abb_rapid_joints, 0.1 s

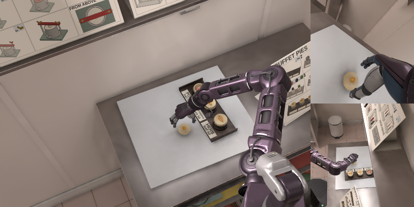R joints 60 109 -90 107 113 -26 -33, 323 -466 72, 0 0 -100, 97 24 0, 69, tips 12 -2 104, 20 80 106, 6 81 106, -8 34 55, -18 33 50. Torso joints 686. Base. Camera 239 305 1374, 14 -55 -83, -99 -12 -9
MoveAbsJ [60.0,108.6,-90.2,107.0,112.9,-25.8,-32.9], vmax, fine, tool0;
g_MoveTo 69.2;
Set_thumb [12.4,-1.6,104.1];
Set_index [20.3,80.0,105.7];
Set_middle [5.9,80.6,105.7];
Set_ring [-8.0,33.6,55.0];
Set_little [-18.1,32.7,49.9];
Set_torso [685.9];
Set_base [0.0,0.0,0.0];

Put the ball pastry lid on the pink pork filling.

MoveAbsJ [59.8,107.8,-91.7,106.6,113.0,-24.1,-33.5], vmax, fine, tool0;
g_MoveTo 69.5;
Set_middle [5.9,80.7,105.7];
Set_ring [-8.1,33.5,54.4];
Set_little [-17.9,32.7,49.9];
